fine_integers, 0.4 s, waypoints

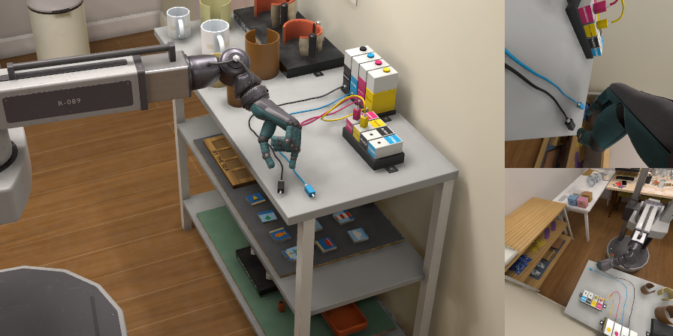R 668 -151 54, -22 -63 -74, 93 -35 3, 12, tips 15 26 122, 15 70 123, 7 36 87, -8 31 78, -18 32 70. Base. Camera 250 -1534 1105, 20 78 -59, 97 -25 -1
66839,-15092,5355,21403,14589,-7938,1237,1521,2551,12186,1527,6996,12273,666,3582,8686,-846,3125,7829,-1812,3208,7038,0,0,0

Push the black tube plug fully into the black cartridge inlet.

66689,-15135,4620,20593,14784,-8778,1231,1504,2570,12191,1506,6955,12275,665,3568,8644,-847,3111,7772,-1782,3256,7056,-13,-2,0
